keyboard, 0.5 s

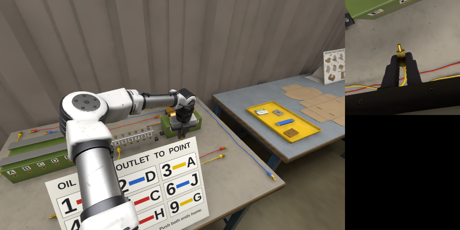R 43 542 541, -3 99 10, 96 1 27, 13. Base. Camera 631, 0 61 79, 100 0 0

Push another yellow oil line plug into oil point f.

> a30 f32 w35 q5 x13
